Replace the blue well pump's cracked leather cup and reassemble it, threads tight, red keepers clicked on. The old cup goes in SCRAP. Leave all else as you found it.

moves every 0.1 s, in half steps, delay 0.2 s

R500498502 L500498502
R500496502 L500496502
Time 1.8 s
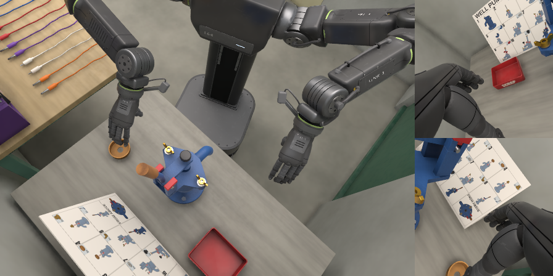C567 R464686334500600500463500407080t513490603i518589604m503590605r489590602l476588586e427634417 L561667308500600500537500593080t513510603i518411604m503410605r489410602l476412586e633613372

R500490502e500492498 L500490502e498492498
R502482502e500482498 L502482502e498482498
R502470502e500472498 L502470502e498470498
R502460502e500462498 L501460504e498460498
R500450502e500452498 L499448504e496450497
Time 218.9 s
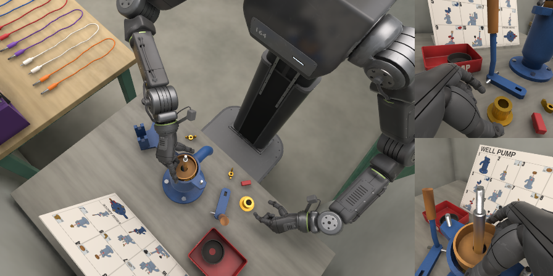C567 R502695310554580474457500410061t513489603i512589604m505536562r492534556l482533549e466652415 L568729286456567560581500559034t513493605i513428605m506463563r492466556l482467550e650666321

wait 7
R495492503 L489506502t500497500i500503500
R489482506 L477516506t500489499i500510499m500500498r500500498l500500499
R477466512 L461526513t500496500i500504500m500500499r500500499l500501500
R470454517 L456534518t500502500i500498500m499500500r500500501
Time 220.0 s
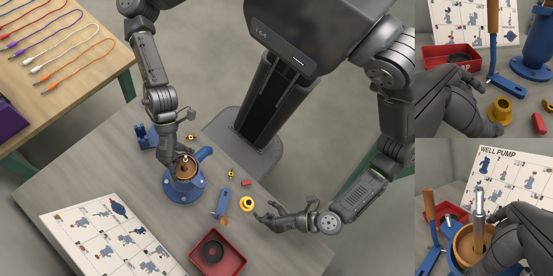C567 R501694311554580474457500410060t513489603i512589604m505537562r492534555l482533550e466651415 L567730286456567560581500559029t513490605i513432605m506463562r492466555l482467549e648667321

R470454517 L459534525t500506500m500500501r500500501l500500501
R477462514 L469532527m500500501
R486476510 L479526525
L489518516
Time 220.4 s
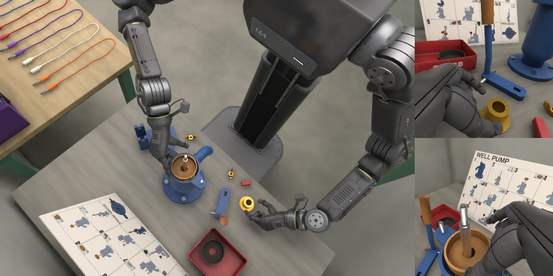C567 R496688313554580474457500410060t513489603i512589604m505537562r492534555l482533550e463646418 L560735289456567560581500559032t513491604i513430605m505463562r492466555l482467550e643671322

L494510511
hold
hold
Lt500496500i500503500
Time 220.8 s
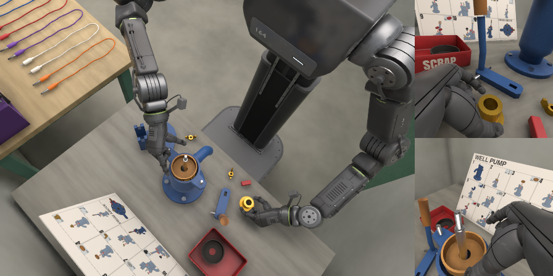C567 R495686313554580474457500410060t513489603i512589604m505537562r492534555l482533550e462645419 L558738291456567560581500559032t513492604i513430605m505463562r492466555l482467550e641672323

Lt500494500i500505500
Lt500494500
Lt500495500i500505500
Lt500496500i500505500
Lt500496500i500505500
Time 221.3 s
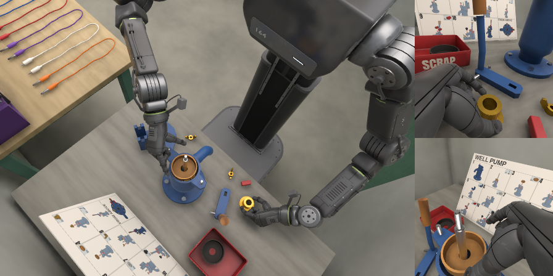C567 R495686313554580474457500410060t513489603i512589604m505537562r492534555l482533550e462645419 L558738291456567560581500559025t513487604i513434605m505463562r492466555l482467550e641672323

Lt500496500i500505500
Lt500496500i500505500
Lt500501500i500505500
Lt501493499i501508499m500500499
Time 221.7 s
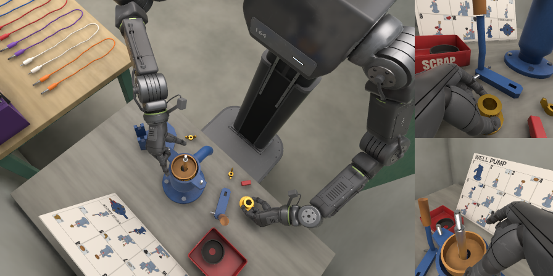C567 R495686313554580474457500410060t513489603i512589604m505537562r492534555l482533550e462645419 L558738291456567560581500559019t513483605i513440606m505463562r492466555l482467550e641672323

Lt501484496i502515495m500500497r500500497l501500498
Lt502476493i503521492
Lm500500497
Lt502477493i503521493m500500497r500500498l501500498
Lr500500498
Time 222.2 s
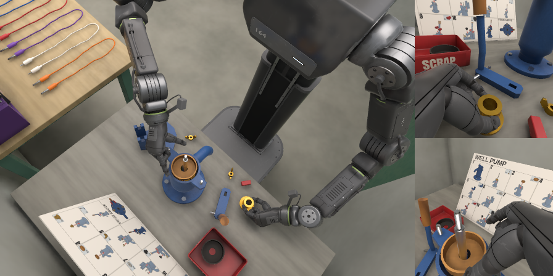C567 R495686313554580474457500410060t513489603i512589604m505537562r492534555l482533550e462645419 L558738291456567560581500559016t513482604i513442605m505463560r492466553l482467548e641672323

Lm500500497r500500498l500500498
hold
L502498500m500500497r500500498l500500498
hold
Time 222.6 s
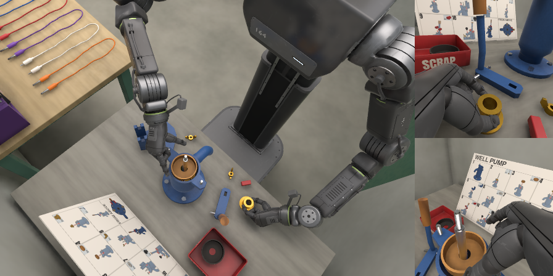C567 R495686313554580474457500410060t513489603i512589604m505537562r492534555l482533550e462645419 L558738291456567560580500559016t513481604i514441605m505463556r492466551l482467546e641672323

hold
R500498502499500496500 L502490502m500499498r500499498l500499498
R497496504496502491500 L502478502
R491492502489504484500e495490513 L500456502e529480487
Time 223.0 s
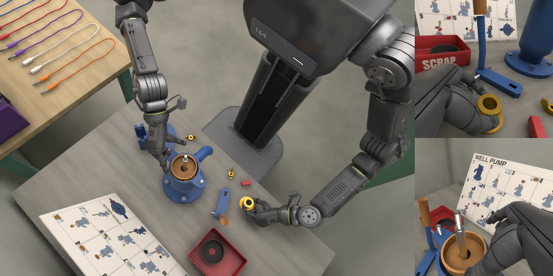C567 R495686313555580474457500410060t513489603i512589604m505537562r492534555l482533550e462645419 L558738291456567560581500559016t512481604i514441605m505463554r492466549l482467544e641672323

R489488504484506475500e496490520 L500434500
R485486503481506468500 L502410502t505478494r499499499l500499499
R483486503478506463500 L502388500
R481486505476508463500 L502374502
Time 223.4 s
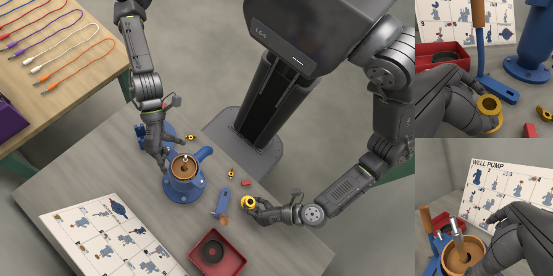C567 R494684313563570467455499411060t513489603i512589604m505537562r492534555l482533550e461644421 L558729291456567560580500559016t512481604i514441605m505462553r492465548l482466543e647668321

R479484502476508463500 L500364502502500500500
R479484502476510463500 L500358502
R480484500477510461500 L500356502
R479486502477510461500 L493362505
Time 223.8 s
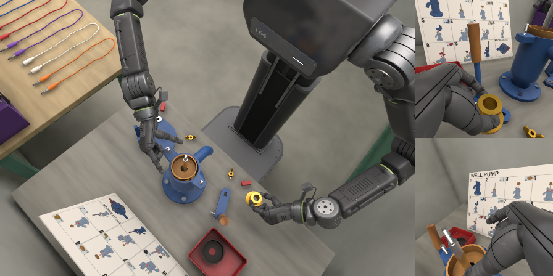C567 R491682313574551457451498413060t513489603i512589604m505537562r492534555l482533550e461642424 L558708291456567559580500560016t513481604i514441605m505462553r491465547l482465542e657657315

R481486505477510461500 L484372507502498502500
R481484505477508461500 L470386509
R483486503477508461500 L455402510502496502500
R483486503476508463500 L437420513500494502500
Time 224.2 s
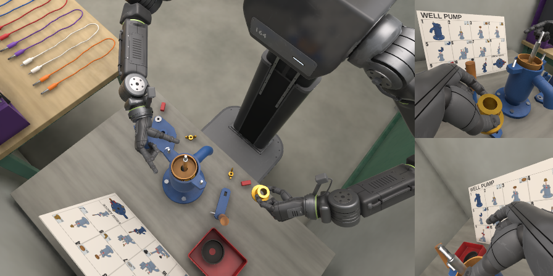C567 R488679313581528448446499416060t513489603i512589604m505537562r492534555l482533550e470655428 L556687291455567559580500560016t513481604i514441605m505462553r491465547l482465542e662646308

R485488503478508465500 L420436516500490500500
R487490504483508472500e543538496 L405450519500488500500
R493492503488506479500e529524495 L396458522500486500500
R495496503e515514497 L390462522500486502500
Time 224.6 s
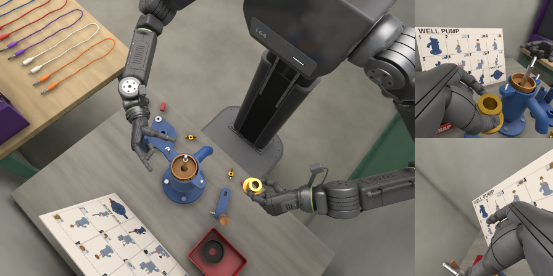C567 R486676313582506443443500418060t513489603i512589604m505537562r492534555l482533550e480665428 L544675293453567557577499564016t513481604i514441605m505462553r491465547l482465542e656648302

Re507508497 L388464522500486502500
L390466522500488502500
L398468522500488502500
L419474518500490500500
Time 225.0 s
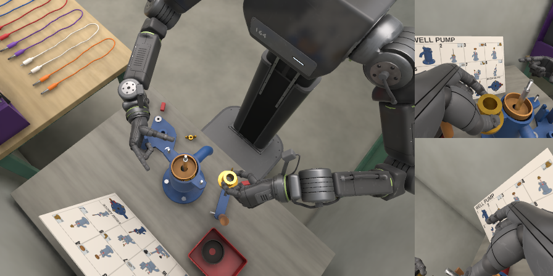C567 R485675313581500442442500419060t513489603i512589604m505537562r492534555l482533550e482666428 L526670296449567554572500569016t513481604i514441605m505462553r491465547l482465542e638662300

L443480514500492500500
L468488510
hold
hold
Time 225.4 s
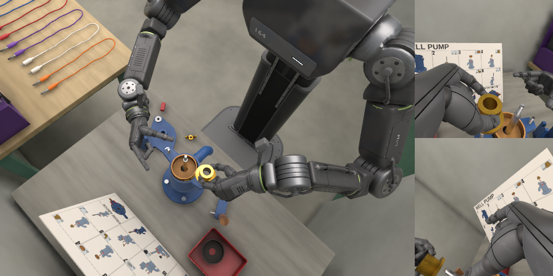C567 R485675313581500442442500419060t513489603i512589604m505537562r492534555l482533550e482666428 L515667298446567551569500572016t513481604i514441605m505462553r491465547l482465542e624668300

hold
hold
L494492509
L486486520
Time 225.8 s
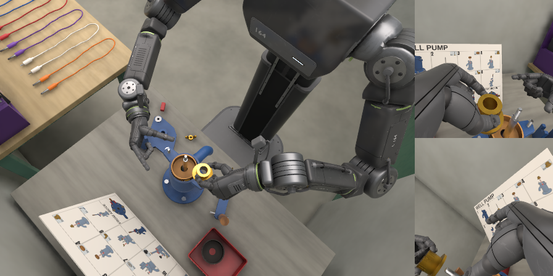C567 R485675313581500442442500419060t513489603i512589604m505537562r492534555l482533550e482666428 L514666298446567551569500573016t513481604i514441605m505462553r491465547l482465542e623668300

L471478535
L461476548
L458484553
L460494550
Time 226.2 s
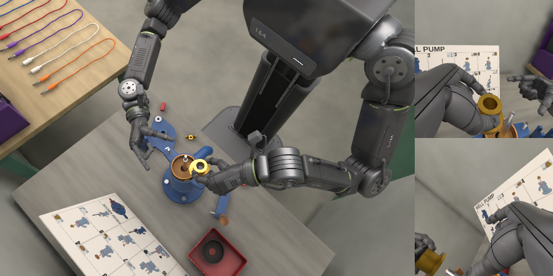C567 R485675313581500442442500419060t513489603i512589604m505537562r492534555l482533550e482666428 L510664303446567551569500573016t513481604i514441605m505462553r491465547l482465542e617670301

L471508537
L482518523
L494530513
L499538504t504478493r500499500
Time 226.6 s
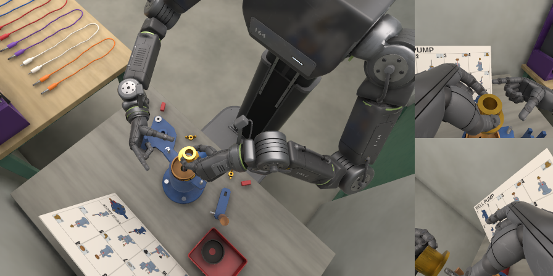C567 R485675313581500442442500419060t513489603i512589604m505537562r492534555l482533550e482666428 L504665309446567551569500573016t513481604i514441605m505462553r491465547l482465542e610673304

L502546502
L502550502500496500500
L504552503500488500500
L504550503500478500500
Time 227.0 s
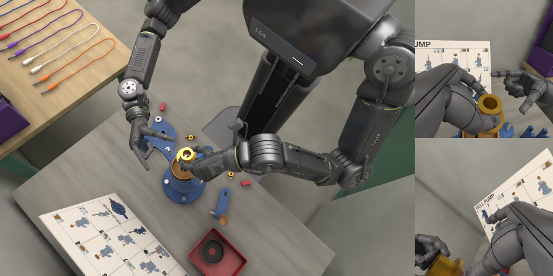C567 R485675313581500442442500419060t513489603i512589604m505537562r492534555l482533550e482666428 L504672310446567551569500573016t515481604i514441605m505462553r491464547l482465542e613675307

L503546505500466500500
L503542505500458500500
L503538507500454500500
L503538507500452500500
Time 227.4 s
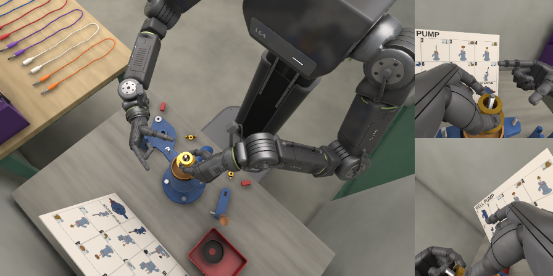C567 R485675313581500442442500419060t513489603i512589604m505537562r492534555l482533550e482666428 L504680310439567542556499583016t515481604i514441605m505462553r491464547l482465542e614679317

L503536505500454500500e489520594
L503536505500456500500e491512574
L501534504498466500500e494506544
L501530504498476500500e498502522
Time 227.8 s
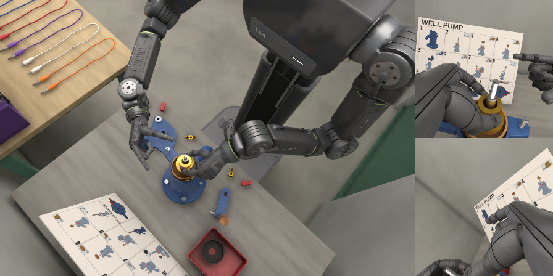C567 R485675313581500442442500419060t513489603i512589604m505537562r492534555l482533550e482666428 L503686310430567525534499594016t515481604i514441605m505462553r491464547l482465542e613683333

L502524502e502500502
L502516500t501483496i501517495e504498489
Lt500494499i500506499e505498487
Lt500501500i500499500
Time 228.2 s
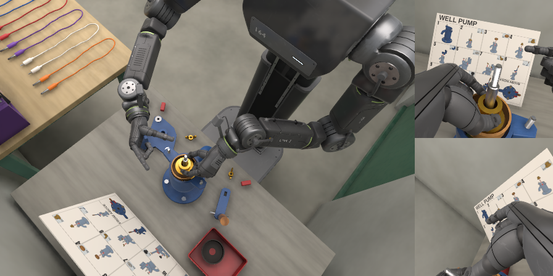C567 R485675313581500442442500419060t513489603i512589604m505537562r492534555l482533550e482666428 L503691310428567517524500597016t515481604i514441605m505462553r491464547l482465542e613683335

Li501499500
Lt501501500i501498500
Lt501502500i501498500
L502500500t500506500i500495500m500500501r500501501l500500501
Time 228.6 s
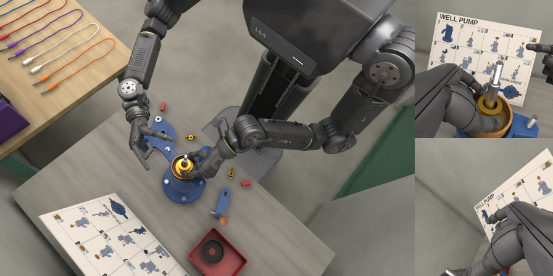C567 R485675313581500442442500419060t513489603i512589604m505537562r492534555l482533550e482666428 L503691310428567517523500597020t515483604i514439606m505462553r491464547l482465542e613683334

Lt499511500i499489500m500501505r500500503l501502502
Lt498510500m500502506r500501504l500501503
Lm500501506l500501505
Lt499502500i499498500m500500505r500502504l500501504
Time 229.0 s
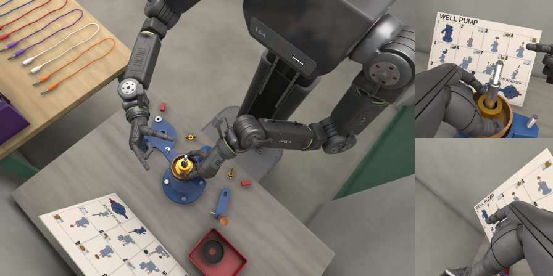C567 R485675313581500442442500419060t513489603i512589604m505537562r492534555l482533550e482666428 L503691310428567517523500597033t514492605i514429606m505464557r491465550l482466544e613683334

hold
Lr500501503l501501502
Lm500500501
Lr500500502
Ll500499501
